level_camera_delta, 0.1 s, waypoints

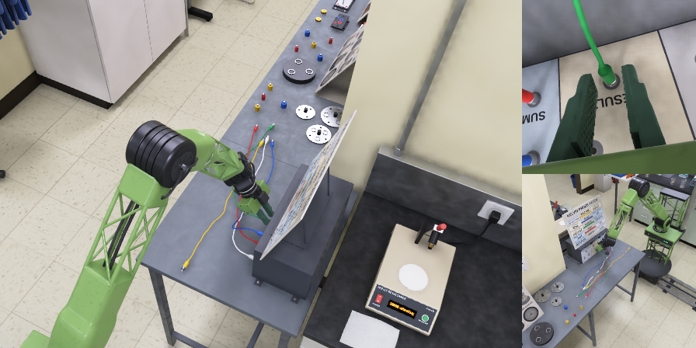R 112 1453 926, 52 81 -26, 45 0 89, 25. Base. Camera 1509, 4 79 61, 100 -5 0

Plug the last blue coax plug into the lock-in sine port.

R479467551511519517500 B500500500
